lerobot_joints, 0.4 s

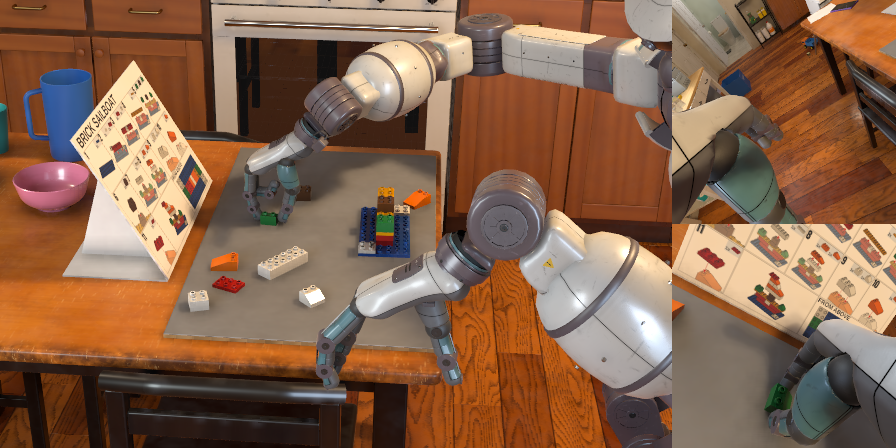R joints 118 48 -87 100 50 -71 68, 861 -215 31, 1 0 -100, 99 -16 1, 14, tips 21 34 154, 23 83 156, 8 55 93. L joints 44 71 25 110 73 -91 12, 621 594 229, 0 0 -100, -100 0 0, 119, tips 21 13 152, 30 -130 154, 6 -130 154. Torso joints 277. Base. Camera 632 1672 969, 5 -89 -45, -100 -6 1
{"right_j1.pos": 118.0, "right_j2.pos": 48.1, "right_j3.pos": -87.5, "right_j4.pos": 100.1, "right_j5.pos": 49.6, "right_j6.pos": -70.7, "right_j7.pos": 68.2, "right_grip.pos": 12, "right_thumb_x.pos": 21.4, "right_thumb_y.pos": 34.5, "right_thumb_z.pos": 153.6, "right_index_x.pos": 22.8, "right_index_y.pos": 83.3, "right_index_z.pos": 155.8, "right_middle_x.pos": 8.3, "right_middle_y.pos": 54.5, "right_middle_z.pos": 92.5, "left_j1.pos": 44.2, "left_j2.pos": 71.3, "left_j3.pos": 24.9, "left_j4.pos": 110.2, "left_j5.pos": 72.9, "left_j6.pos": -90.6, "left_j7.pos": 11.5, "left_grip.pos": 100, "left_thumb_x.pos": 21.4, "left_thumb_y.pos": 13.5, "left_thumb_z.pos": 151.9, "left_index_x.pos": 29.9, "left_index_y.pos": -129.6, "left_index_z.pos": 153.6, "left_middle_x.pos": 5.8, "left_middle_y.pos": -130.1, "left_middle_z.pos": 154.5, "t1.pos": 277.4, "forward.pos": 0.0, "left.pos": 0.0, "turn_left.pos": 0.0}

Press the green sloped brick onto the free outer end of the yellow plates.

{"right_j1.pos": 118.3, "right_j2.pos": 48.1, "right_j3.pos": -87.2, "right_j4.pos": 100.2, "right_j5.pos": 50.2, "right_j6.pos": -71.1, "right_j7.pos": 67.8, "right_grip.pos": 0, "right_thumb_x.pos": 23.5, "right_thumb_y.pos": 54.7, "right_thumb_z.pos": 147.2, "right_index_x.pos": 25.8, "right_index_y.pos": 62.7, "right_index_z.pos": 149.6, "right_middle_x.pos": 8.3, "right_middle_y.pos": 54.0, "right_middle_z.pos": 87.4, "left_j1.pos": 44.2, "left_j2.pos": 71.3, "left_j3.pos": 25.0, "left_j4.pos": 110.2, "left_j5.pos": 72.9, "left_j6.pos": -90.6, "left_j7.pos": 11.5, "left_grip.pos": 100, "left_thumb_x.pos": 21.4, "left_thumb_y.pos": 13.5, "left_thumb_z.pos": 151.9, "left_index_x.pos": 29.9, "left_index_y.pos": -129.6, "left_index_z.pos": 153.6, "left_middle_x.pos": 5.8, "left_middle_y.pos": -130.1, "left_middle_z.pos": 154.5, "t1.pos": 277.4, "forward.pos": 0.1, "left.pos": -0.2, "turn_left.pos": 0.0}
